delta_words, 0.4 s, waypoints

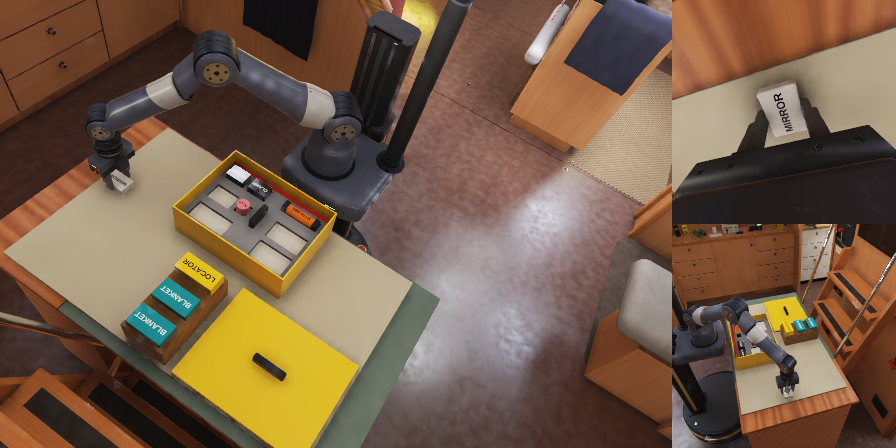R -397 1155 870, 0 100 0, 53 0 85, 47. Base. Camera 1191, 16 81 56, 98 -19 0

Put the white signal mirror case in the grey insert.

R right 27 up 57 near 4 tipaway 0 close 7 B501500500
